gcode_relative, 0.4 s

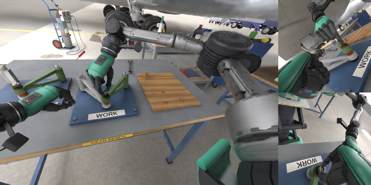R 503 -118 98, 0 -1 -100, -48 88 -1, 6, tips 14 32 124, 15 61 126, 6 45 62, -10 43 56, -22 42 51. L 532 10 55, 36 -47 -80, -48 65 -60, 0, tips 15 -41 123, 21 -51 125, 4 -50 125, -12 -51 122, -27 -53 110. Base. Head -31 30. Camera 169 -47 373, 63 -45 -64, -51 -86 11

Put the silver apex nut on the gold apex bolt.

T1 G91 G1 X-0.6 Y0.7 Z0.9 A0.3 B0.1 C-45.9 S0.0
